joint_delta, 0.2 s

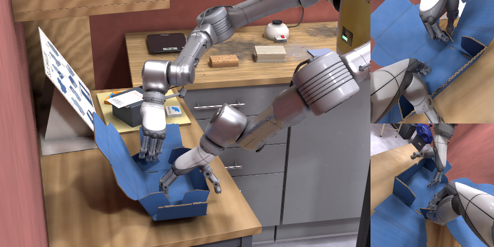R joints 57 34 -64 86 70 -47 -30, 708 -43 57, 25 -4 -97, 13 99 -1, 0, tips 17 43 134, 25 56 135, 7 57 134, -11 58 131. L joints 79 44 -116 104 29 -44 102, 631 107 20, -9 3 -100, -97 23 10, 104, tips 8 18 129, 25 -120 130, 7 -120 131, -11 -122 127. Torso joints 864. Base. Camera 985 1333 911, -23 -85 -47, -96 27 -1

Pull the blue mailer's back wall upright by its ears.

R468508491542406527546500t502527486i497486493m499491496r500495498 L509485486481554522476500t500500500i499500500m500494501 T499 B500500500
